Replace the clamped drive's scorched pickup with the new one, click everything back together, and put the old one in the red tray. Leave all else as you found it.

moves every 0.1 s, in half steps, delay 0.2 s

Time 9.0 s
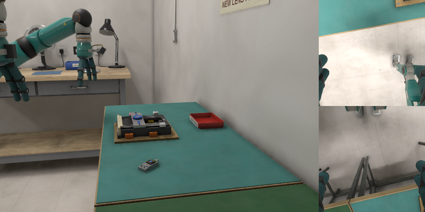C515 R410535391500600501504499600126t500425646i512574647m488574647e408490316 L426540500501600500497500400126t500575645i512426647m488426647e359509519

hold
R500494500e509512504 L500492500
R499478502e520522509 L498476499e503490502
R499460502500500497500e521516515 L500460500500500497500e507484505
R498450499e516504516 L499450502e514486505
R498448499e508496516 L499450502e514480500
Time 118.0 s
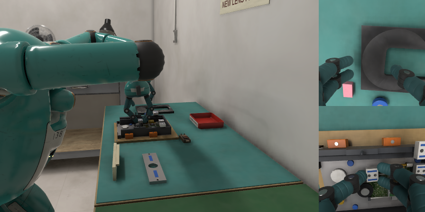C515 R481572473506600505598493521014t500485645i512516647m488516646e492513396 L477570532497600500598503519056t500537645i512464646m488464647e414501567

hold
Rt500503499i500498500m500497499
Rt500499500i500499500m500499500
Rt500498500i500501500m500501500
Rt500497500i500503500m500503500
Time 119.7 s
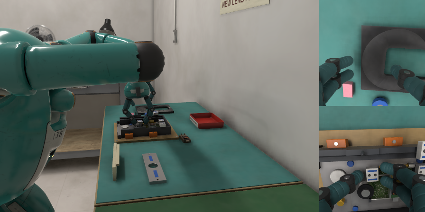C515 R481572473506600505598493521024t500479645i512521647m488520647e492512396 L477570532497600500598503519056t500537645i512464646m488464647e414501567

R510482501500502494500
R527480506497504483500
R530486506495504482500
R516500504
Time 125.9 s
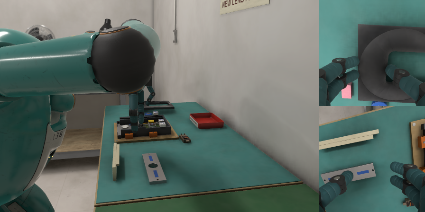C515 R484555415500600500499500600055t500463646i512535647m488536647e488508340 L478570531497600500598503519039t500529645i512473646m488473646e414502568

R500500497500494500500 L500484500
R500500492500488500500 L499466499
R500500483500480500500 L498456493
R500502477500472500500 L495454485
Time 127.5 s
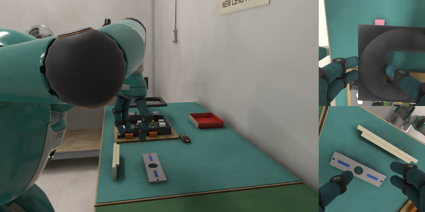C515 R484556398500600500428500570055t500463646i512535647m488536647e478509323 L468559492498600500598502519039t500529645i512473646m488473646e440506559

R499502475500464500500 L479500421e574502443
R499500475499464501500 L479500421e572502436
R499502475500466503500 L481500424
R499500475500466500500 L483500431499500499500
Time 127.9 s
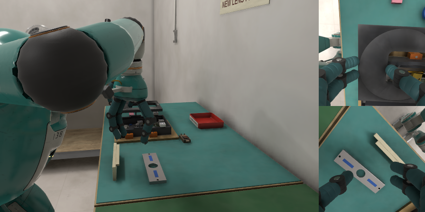C515 R484556392500600500412500548055t500463646i512535647m488536647e474509318 L463559475498600501598502519039t500529645i512473646m488473646e457507546

R499500475500466500500 L486502445
R499500475500466500500 L489508462
R499500475500466500500 L495516479
R499502475500464500500 L497522492
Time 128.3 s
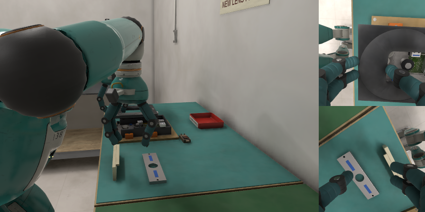C515 R484556386500600500403500524055t500463646i512535647m488536647e469509313 L460560461498600500598501519039t500529645i512473646m488473646e467508534

R499502475500466500500 L499514499500500500500
R499500475500468500500 L500504500
R498502479499472501500
R500504486499478501500
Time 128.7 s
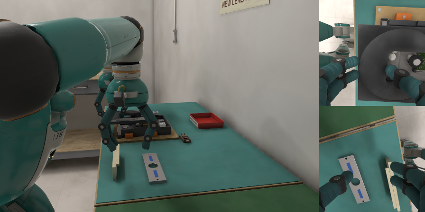C515 R484556380500600500400500497055t500463646i512535647m488536647e463507308 L459563459498600500598502519039t500529645i512473646m488473646e468510533

R501516490500486500500
R500530492500492500500
R498536496500496500500
R500534500
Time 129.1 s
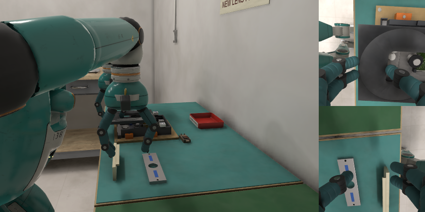C515 R484559377500600500402500483055t500463646i512535647m488536647e460508306 L459563459498600500598502519039t500529645i512473646m488473646e468510533

R500520500
hold
R500500500
hold
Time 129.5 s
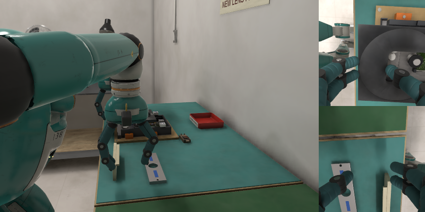C515 R484564377500600500402500482055t500463646i512535647m488536647e460510306 L459563459498600500598502519039t500529645i512473646m488473646e468510533

hold
L501498501496500502500
L503498500490500504500
L503500500489500506500
L503502503489498506500
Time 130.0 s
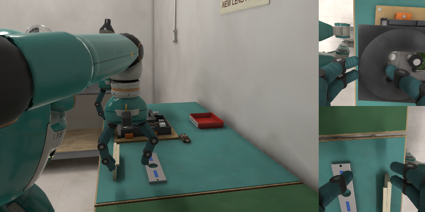C515 R484564377500600500402500482055t500463646i512535647m488536647e460510306 L459563459498600498598503519039t500529645i512473646m488473646e467511535

L501508501
L500514500499500501500
L499510501
L499506504
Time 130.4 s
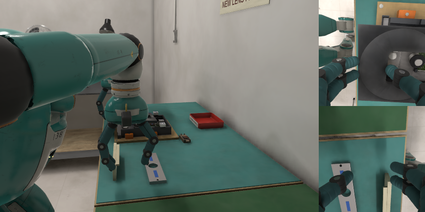C515 R484564377500600500402500482055t500463646i512535647m488536647e460510306 L460564459494599492598507520039t500529645i512473646m488473646e465513538

L499504504504500501500
L500504500508500500500
L501504499510500501500
L501506499507500501500
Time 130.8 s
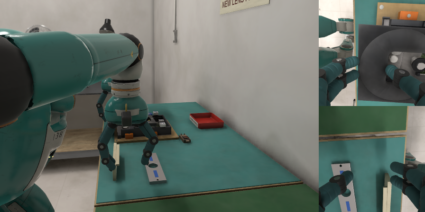C515 R484564377500600500402500482055t500463646i512535647m488536647e460510306 L460566460493600494598508520039t500529645i512473646m488473646e466514537

L501506499506500497500
L500508500503500494500
L500510497501500493500
L500510497501500493500
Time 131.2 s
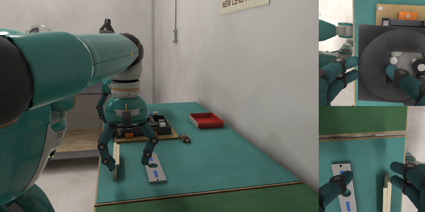C515 R484564377500600500402500482055t500463646i512535647m488536647e460510306 L460567459494600499598506520039t500529645i512473646m488473646e468514535

L500506500
L500502500500500497500
hold
hold
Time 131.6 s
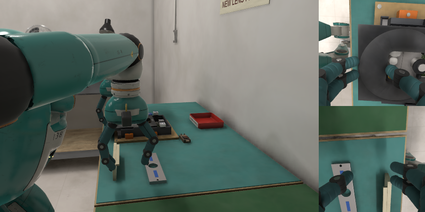C515 R484564377500600500402500482055t500463646i512535647m488536647e460510306 L460569459498600500598502520039t500529645i512473646m488473646e468514534

Lt500490498i500507498m500508498
Lt500496499i500503499m500503499
Lt500501500i500499500m500499500
Lt500502500i500498500m500498500
Lt500503500i500497500m500497500
Lt500503500i500497500m500497500
Lt500502500i500497500m500496500
Li500497500
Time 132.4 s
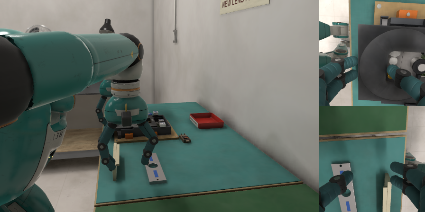C515 R484564377500600500402500482055t500463646i512535647m488536647e460510306 L460569459499600499598501520045t500532645i512470646m488471646e468514534

hold
L504502501
L509504503500500497500
L510504504
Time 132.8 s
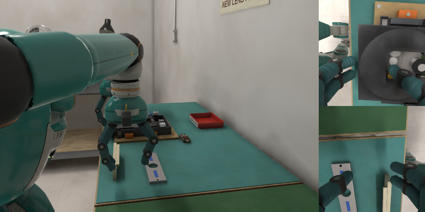C515 R484564377500600500402500482055t500463646i512535647m488536647e460510306 L460569459499600499598501520049t500534645i512468646m488467646e468515534

L513502504500500497500
L521500504
L528498505
L533498506
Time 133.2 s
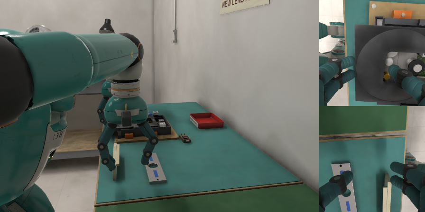C515 R484564377500600500402500482055t500463646i512535647m488536647e460510306 L462570460500600499598500520050t500534645i512467646m488467646e467515535

L533498506
L526500505
L517500502
L510500501
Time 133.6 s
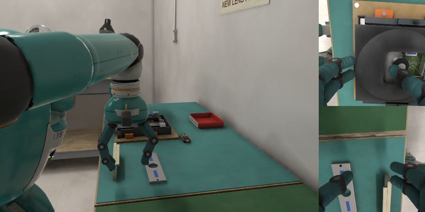C515 R484564377500600500402500482055t500463646i512535647m488536647e460510306 L470569461501600499598500520050t500534645i512467646m488467646e466515536

hold
hold
hold
L497494500t500503500i500497500m500497500
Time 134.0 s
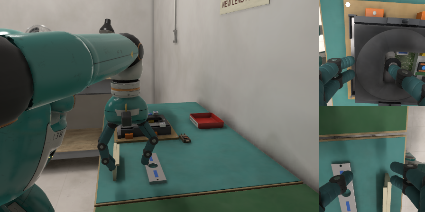C515 R484564377500600500402500482055t500463646i512535647m488536647e460510306 L471569462501600499598499520050t500534645i512467646m488467647e466515536

L494486500m500496500
L496470499m500497500
L498456496m500499500e501466493
L502454483
L505462469
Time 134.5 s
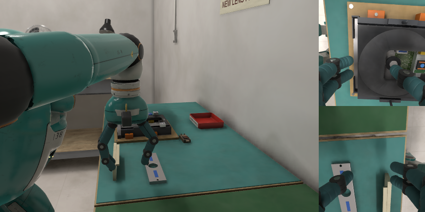C515 R484564377500600500402500482055t500463646i512535647m488536647e460510306 L471564461501600499598499520055t500536645i512464646m488464646e466511536

L506480450
L510494435
L511500416
L512500404500502500500
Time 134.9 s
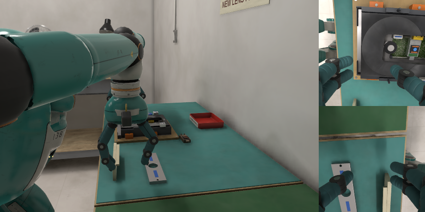C515 R484564377500600500402500482055t500463646i512535647m488536647e460510306 L472558453501600499598500520056t500537645i512464646m488464646e472508525

L512500409
L510502423500500500500
L506512445
L505522463
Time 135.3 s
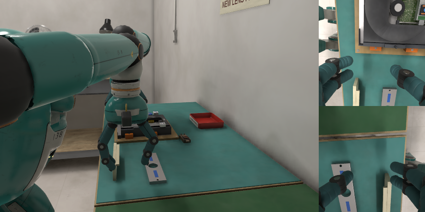C515 R484564377500600500402500482055t500463646i512535647m488536647e460510306 L475558433500600500598500519056t500537645i512464646m488464646e479507506

L502530483
L501532496
L500522500
hold
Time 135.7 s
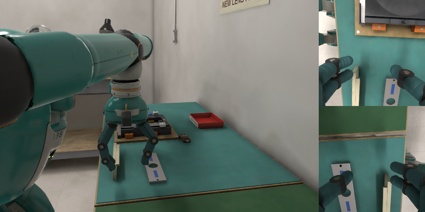C515 R484564377500600500402500482055t500463646i512535647m488536647e460510306 L476563426500600500598500519056t500537645i512464646m488464646e480511501

hold
hold
R501516501500502500500 L503514497500504500500
R504530504500504500500 L505530491500506500500
